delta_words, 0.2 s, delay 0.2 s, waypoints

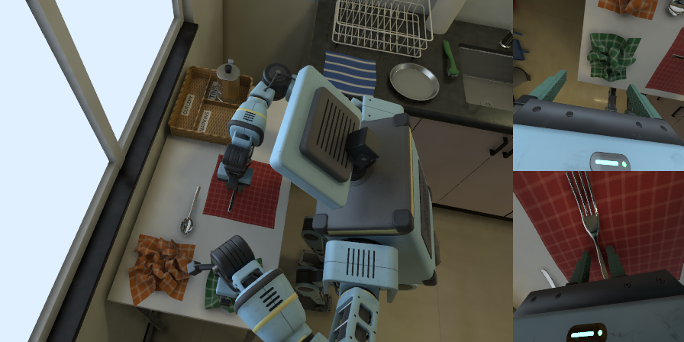R 10 1164 597, 0 100 0, 98 0 -20, 30. L 7 957 224, 0 100 0, 19 0 98, 110. Base. Camera 1183, 6 87 50, 100 -7 0

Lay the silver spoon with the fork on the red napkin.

R up 15 tipaway 0 close 1 L right 0 B500500500
